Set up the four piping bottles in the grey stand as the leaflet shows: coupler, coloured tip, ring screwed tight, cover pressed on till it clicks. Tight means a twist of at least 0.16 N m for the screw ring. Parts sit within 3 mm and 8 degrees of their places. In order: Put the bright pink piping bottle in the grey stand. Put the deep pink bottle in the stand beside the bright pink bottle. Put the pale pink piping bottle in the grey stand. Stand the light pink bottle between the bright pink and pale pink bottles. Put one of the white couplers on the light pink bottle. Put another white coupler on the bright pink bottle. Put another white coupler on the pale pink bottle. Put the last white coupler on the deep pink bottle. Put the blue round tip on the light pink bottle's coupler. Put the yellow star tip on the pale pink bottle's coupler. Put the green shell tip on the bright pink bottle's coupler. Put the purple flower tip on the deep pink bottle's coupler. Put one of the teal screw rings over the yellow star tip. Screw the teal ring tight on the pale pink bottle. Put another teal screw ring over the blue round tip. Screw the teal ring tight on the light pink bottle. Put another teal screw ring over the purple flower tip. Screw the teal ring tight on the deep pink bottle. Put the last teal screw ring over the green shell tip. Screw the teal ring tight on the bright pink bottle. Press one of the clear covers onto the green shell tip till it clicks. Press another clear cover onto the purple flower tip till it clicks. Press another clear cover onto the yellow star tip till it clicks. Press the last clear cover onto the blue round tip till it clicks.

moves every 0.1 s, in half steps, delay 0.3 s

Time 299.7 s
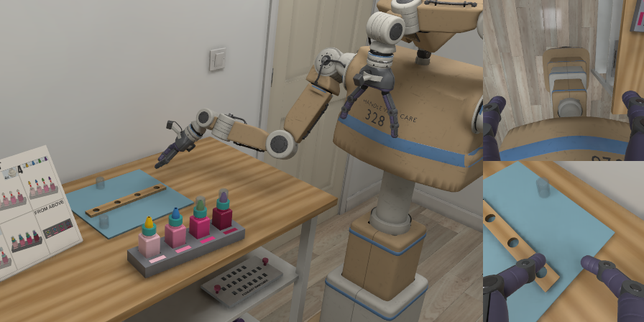C526 R446722686431572504507501600039t500472646i500527646e549684652 L590629570500600500429500571126t500575646i500426647e650558558

R461514554502516507500
R476508535502512504500
R489500517
R499496507501502501500
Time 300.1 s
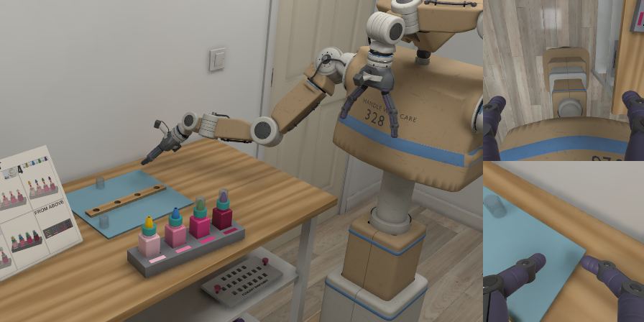C526 R434727702430569516522500598039t500472646i500527646e537678662 L590629570500600500429500571126t500575646i500426647e650558558

hold
hold
B502500500
B508500500
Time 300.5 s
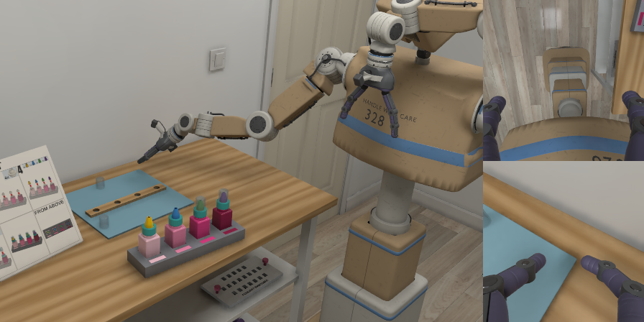C526 R431728705429568519526500597039t500472646i500527646e533675666 L590629570500600500429500571126t500575646i500426647e650558558

B516500500
B524500500
B532500500
B538500500
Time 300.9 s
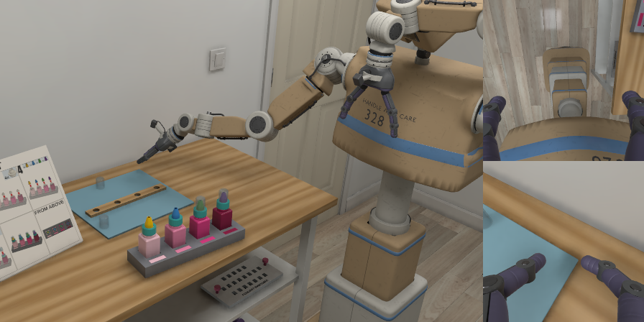C526 R430728704429568519526500597039t500472646i500527646e532675665 L589629569500600500429500571126t500575646i500426647e649558557

B543500500
R503496500 B545500500
B545500501
B544500501
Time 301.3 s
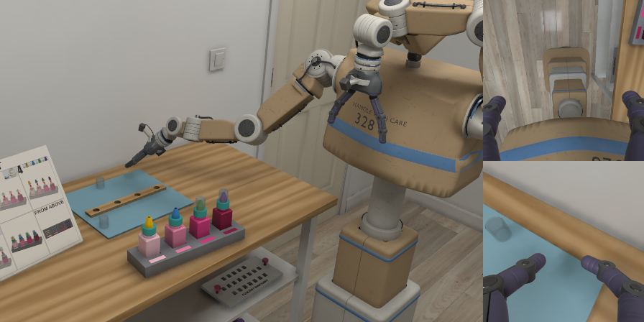C526 R420728694429568519526500597039t500472646i500527646e523675656 L579629559500600500429500571126t500575646i500426647e640558548

B541500500
B535500500
B529500500
B520500500
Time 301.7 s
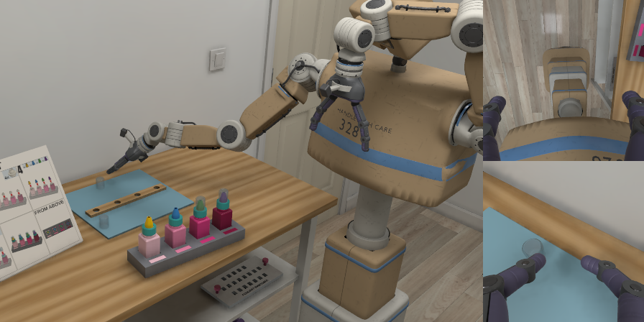C526 R407729681429568519525500597039t500472646i500527646e511675643 L566629546500600500429500571126t500575646i500426647e628558535

B513500500
hold
hold
hold
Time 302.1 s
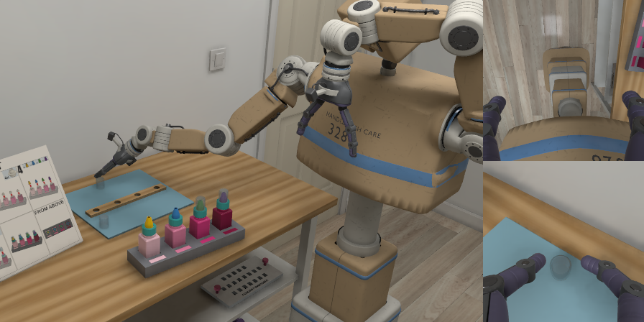C526 R399729674429568519526500597039t500472646i500527646e502675635 L558629538500600500429500571126t500575646i500426647e620558527

R503516500
R501538499
R503544500
R504534501
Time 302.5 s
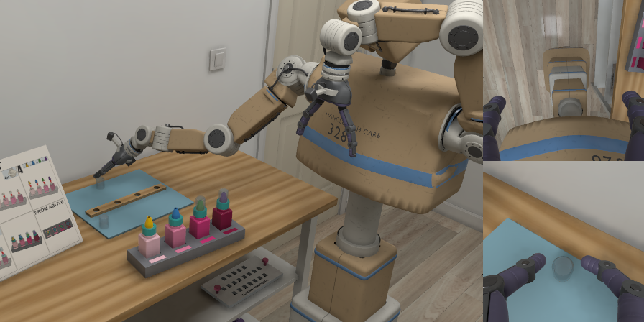C526 R399729674429568519526500597039t500472646i500527646e501675634 L558629538500600500429500571126t500575646i500426647e619558526

R507518501
hold
hold
hold
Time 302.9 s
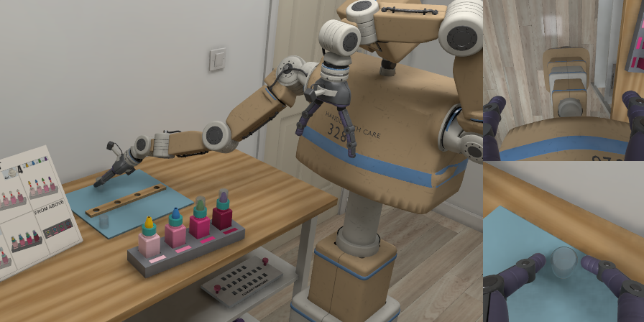C526 R399738674429568519526500597039t500472646i500527646e500674637 L558629538500600500429500571126t500575646i500426647e618558526

hold
hold
R503494500
hold
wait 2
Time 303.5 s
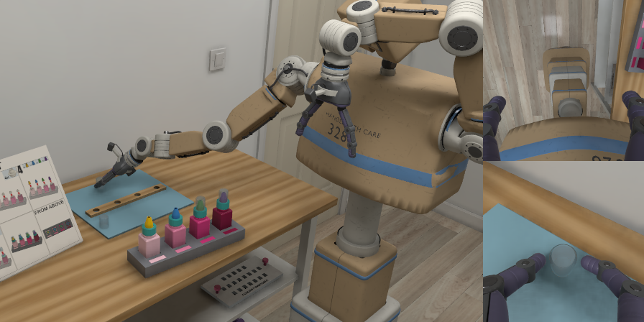C526 R399738674429568519525500597039t500472646i500527646e500674638 L558629538500600500429500571126t500575646i500426647e618558526

R503494500
Re502502515
Re508508524
R506496500t500504500i500497501e511508526
Rt500506500i500496501e505504521
R504496498i500495500
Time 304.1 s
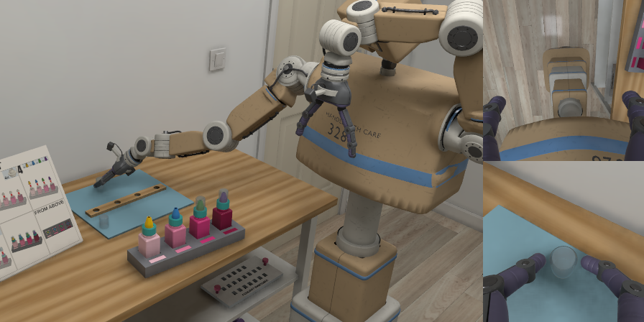C526 R399738674429568519526500597039t500472646i500527646e500674639 L558629538500600500429500571126t500575646i500426647e618558526

Rt500506500i500494500
Rt500506500i500494500
Rt500503500i500498500
Rt500508497i500487495
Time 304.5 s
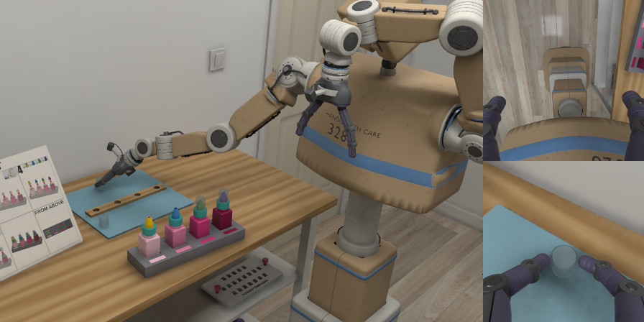C526 R399738674429568519526500597029t500478646i500523647e502676642 L558629538500600500429500571126t500575646i500426647e618558526

Rt500517492i500473488
Rt500525487i500462479
R503492500i500463481
R503488500t500524488i500463480
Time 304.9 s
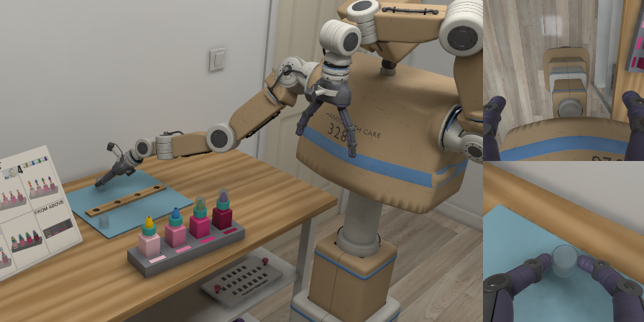C526 R399738674429568519526500597025t500480646i500521647e502676642 L558629538500600500429500571126t500575646i500426647e618558526

R508478488500498500500t500524489
R517468475500494500500i500462480
R530462449500488500500
R542460427500482500500e556540462
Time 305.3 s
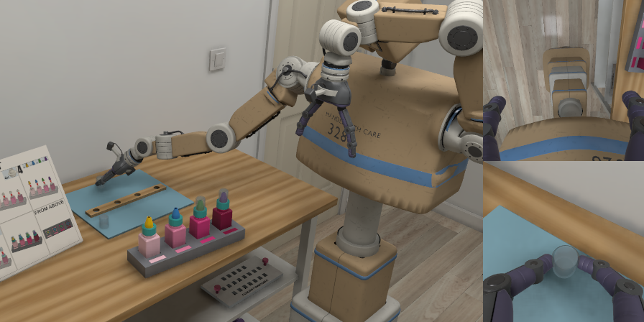C526 R399737674429568519525500597022t500482645i500521646e503676642 L558629538500600500429500571126t500575646i500426647e618558526

R550462413500478500500
R551462409500478500500
R552462404499476501500
R552464404499476501500
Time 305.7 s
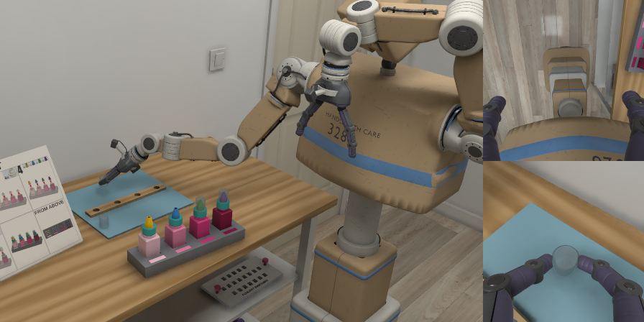C526 R405730662428568512516500599022t500482645i500521646e511683635 L558629538500600500429500571126t500575646i500426647e618558526

R550464407500478500500
R552462404500476500500
R552464407500476500500
R551464406500476500500
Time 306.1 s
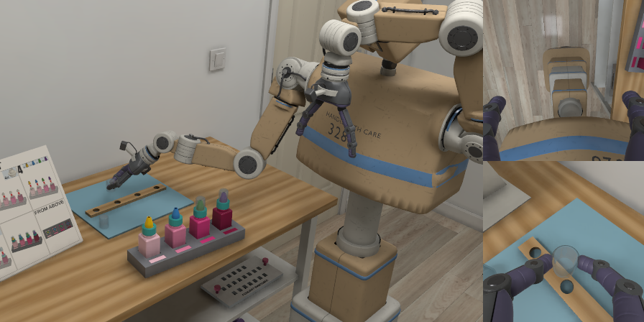C526 R415723642427568500500500600022t500482645i500521646e523688627 L558629538500600500429500571126t500575646i500426647e618558526

R551464406500476500500e536506484
R550464407500476500500
R550462407500476500500
R551462406499476499500
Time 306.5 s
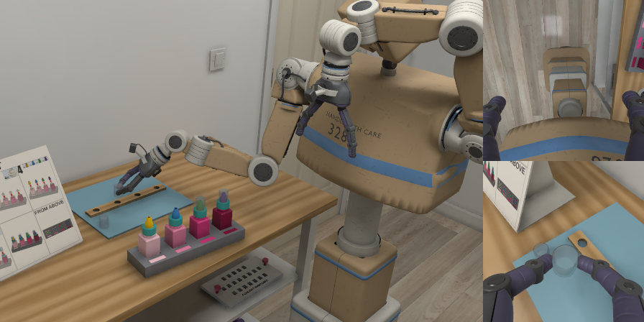C526 R426716623428568488484499599022t500482645i500521646e533691620 L558629538500600500429500571126t500575646i500426647e618558526

R552462404499476499500
R550464404499478501500
R551462403499476501500
R550464407500476500500
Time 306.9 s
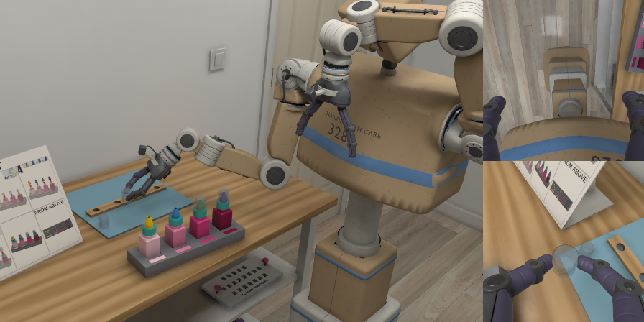C526 R436709603431568477468500595022t500482645i500521646e540692618 L558629538500600500429500571126t500575646i500426647e618558526

R547466413500478500500
R543474423500480500500
R535480438499484499500
R525488455499488499500
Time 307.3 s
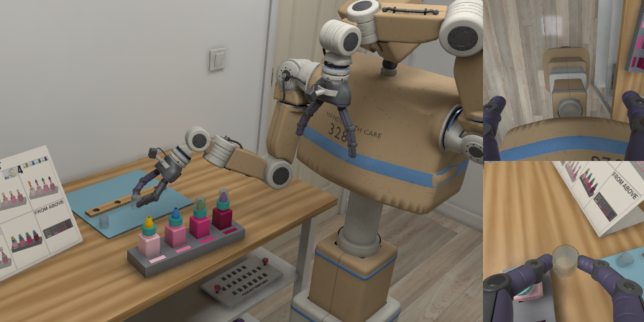C526 R445702584435568466454499589022t500482645i500521646e541693623 L558629538500600500429500571126t500575646i500426647e618558526

R516492474
hold
hold
R503496500
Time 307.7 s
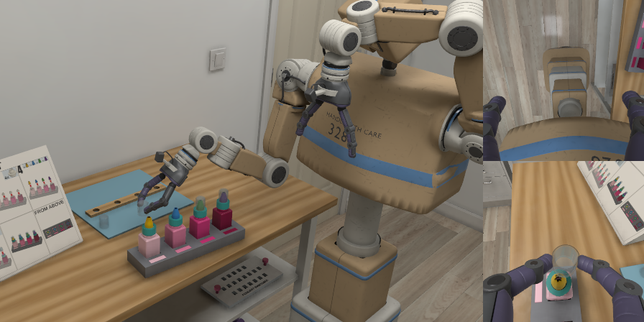C526 R451699572439568460445500583022t500482645i500521646e538693625 L558629538500600500429500571126t500575646i500426647e618558526

hold
R509500502
R515502508
R519504509
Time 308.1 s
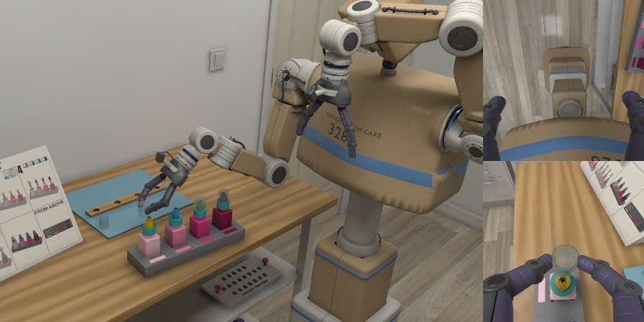C526 R452699572439568459445500583022t500482645i500521646e538693624 L558629538500600500429500571126t500575646i500426647e618558526

R519504509
R513504506
R507506504
R503514500
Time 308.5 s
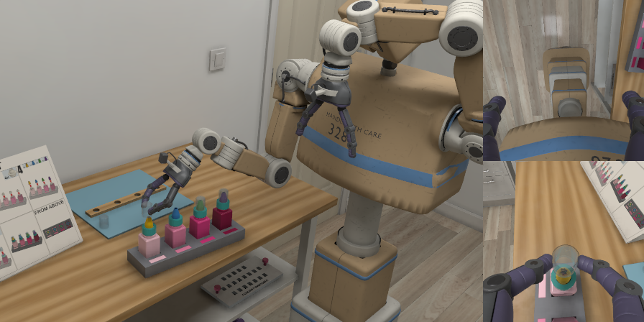C526 R454700573439568459445500583022t500482645i500521646e540693626 L558629538500600500429500571126t500575646i500426647e618558526

R503522500
R503528500e525500488
R503528500e522500491
R504520501e515500492
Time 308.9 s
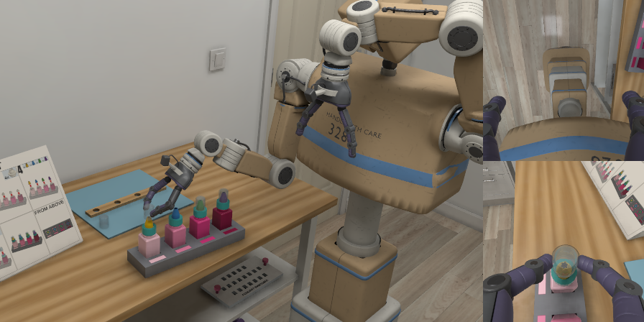C526 R455703573439568459445500583022t500482645i500521646e543694625 L558629538500600500429500571126t500575646i500426647e618558526

R504510501
R503508500
R503514500
R503518500
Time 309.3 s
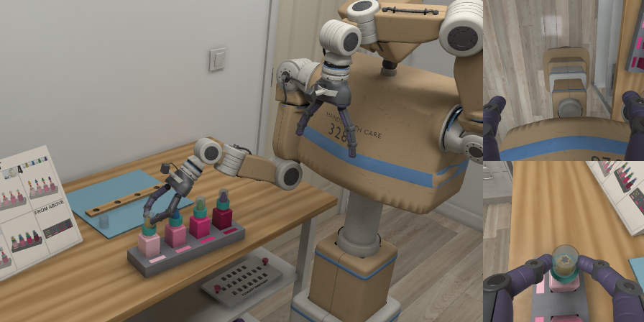C526 R455708574439568459445500583022t500482645i500521646e548694623 L558629538500600500429500571126t500575646i500426647e618558526

R503524500
R503524500
hold
R503512500i500463481
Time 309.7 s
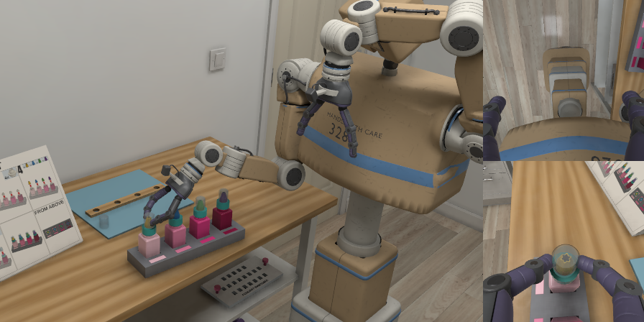C526 R455709574438567459445500583022t500482645i500521646e549694622 L559629538500600500429500571126t500575646i500426647e618558526

R503498500
R503496500
hold
hold
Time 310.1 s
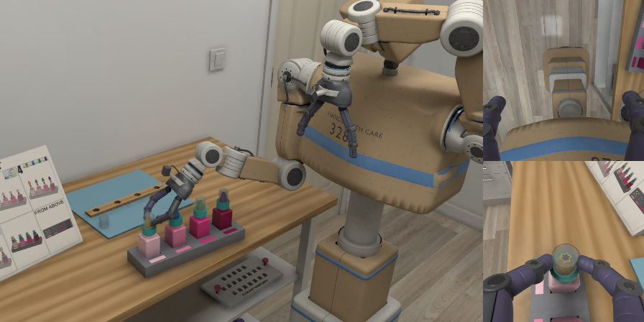C526 R455710573438567459445500583022t500482645i500521646e550694621 L559629538500600500429500571126t500575646i500426647e618558526

hold
R503498500t500521491i500468485
R503496500t500509497i500486496
Rt500499500i500501500
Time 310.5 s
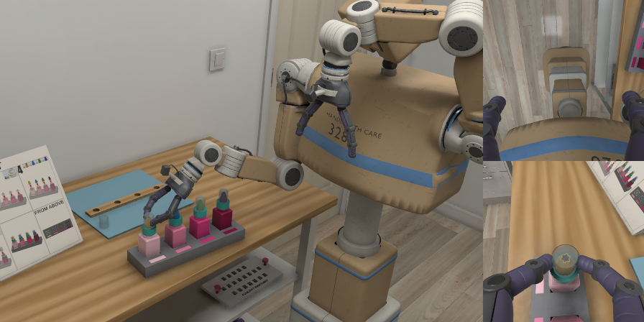C526 R455709574439568459445500583022t500482645i500521646e549694622 L558629538500600500429500571126t500575646i500426647e618558526

R503490500t500497500i500502500
R503470500t500496500i500504500
R500450503t500493500i500505500
R487446515501502499500t500493500i500505500
R470456532504506496500i500502500
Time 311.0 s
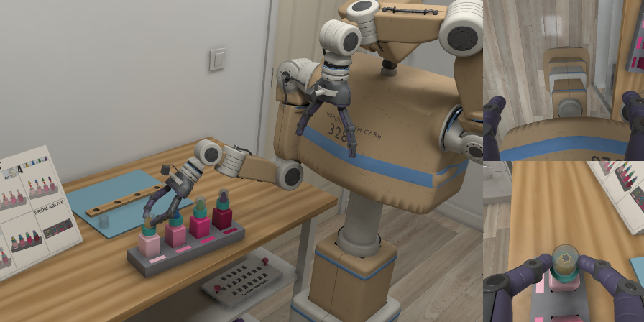C526 R455709574439568459445500583027t500480646i500523647e548694622 L558629538500600500429500571126t500575646i500426647e618558526

R448482550505512491500
R435510565507516490500
R434536567507516490500
R432550568507518490500
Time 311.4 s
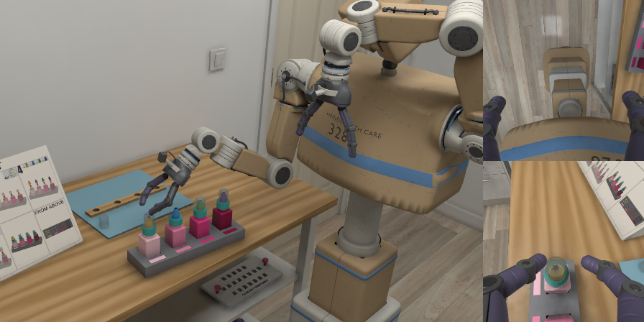C526 R452700577439569461446500584039t500473646i500528647e540693625 L558629538500600500429500571126t500575646i500426647e618558526

R435558568505518488500
R434560569505516491500
R435562568505516491500
R435560568507516490500
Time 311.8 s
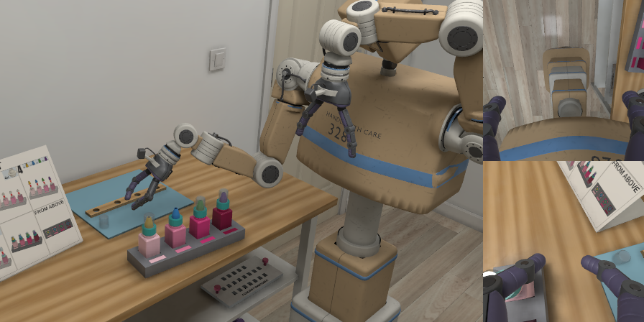C526 R438706590441576471456500590039t500472645i500528647e532690619 L558629538500600500429500571126t500575646i500426647e618558526

R442552561505516491500
R449546556504514493500
R462534541503510494500
R476522529503508497500
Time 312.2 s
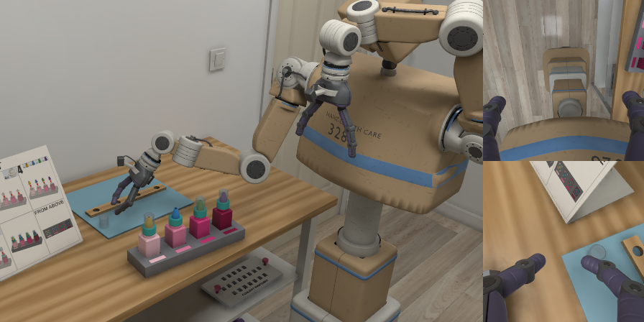C526 R424720604445581479466501594039t500472645i500528647e523687618 L558629538500600500429500571126t500575646i500426647e618558526

R488510516
hold
hold
hold
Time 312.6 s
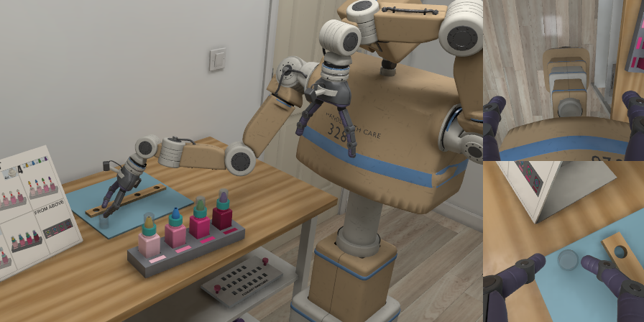C526 R415728613448584485473501596039t500472645i500528647e514683621 L558629538500600500429500571126t500575646i500426647e618558526

R503518500
R503538500
R503542500
R503532500
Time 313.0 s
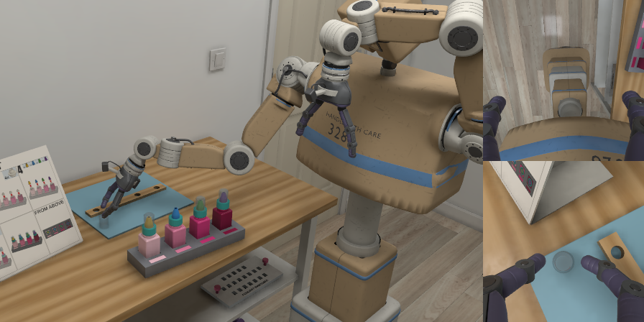C526 R415729614447584486474500597039t500472645i500528647e514682621 L558629538500600500429500571126t500575646i500426647e618558526

R503516500
hold
hold
Rt500504501i500495500
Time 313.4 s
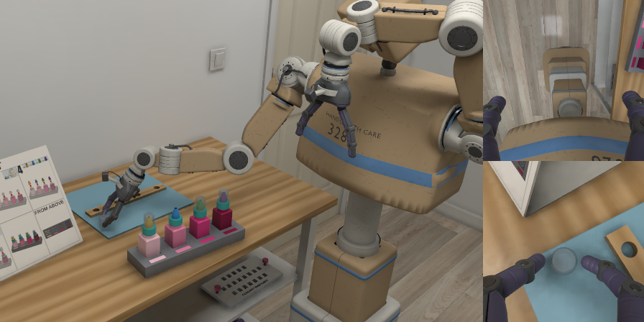C526 R414737614448584486474500596039t500472645i500528647e513682621 L558629538500600500429500571126t500575646i500426647e618558526

hold
Rt500504500i500495500
Rt500505500i500495500
Rt500506500i500495500
Ri500495500
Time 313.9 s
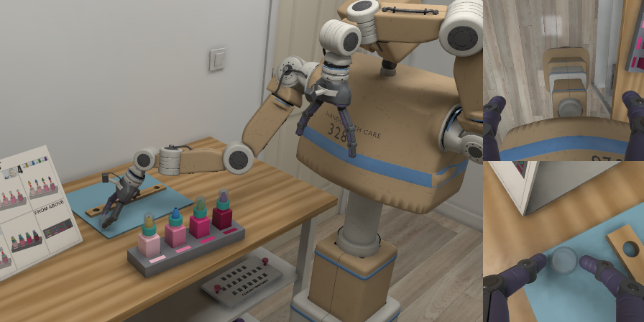C526 R414738613447584486474500597033t500475646i500524647e513682621 L558629538500600500429500571126t500575646i500426647e618558526

Rt500504498i500492497
Rt500514494i500478491
Rt500523489i500466482
Rt500525488i500464481
